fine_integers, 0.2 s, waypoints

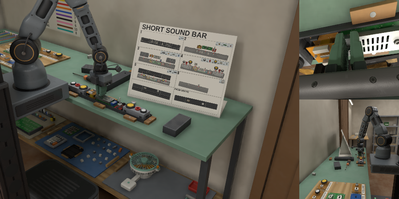R 289 -203 42, 0 0 -100, -1 -100 0, 8. Base. Camera -635 -1151 695, 72 52 -46, 60 -80 4
28941,-20275,4228,-31408,215,10,793,0,0,0

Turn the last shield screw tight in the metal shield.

28979,-20385,4234,-31387,1185,8,564,10,-1,0
